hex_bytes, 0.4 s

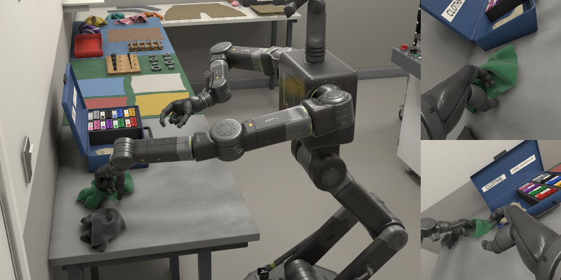R -140 788 1752, -36 42 -83, -92 0 40, 46, tips 15 16 125, 24 77 125, 6 77 125, -10 40 66, -22 39 60. L -315 937 1540, -1 100 2, 65 2 -76, 33, tips 15 -22 125, 24 -71 125, 6 -71 126, -10 -40 66, -21 -39 59. Base. Camera 1808, 0 44 90, 100 1 0

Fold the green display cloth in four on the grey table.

80080080080080080084F80080080080080080080080080080080080080080080080780883D800800800A5F800800800800800800800800800800800800800800800800800800
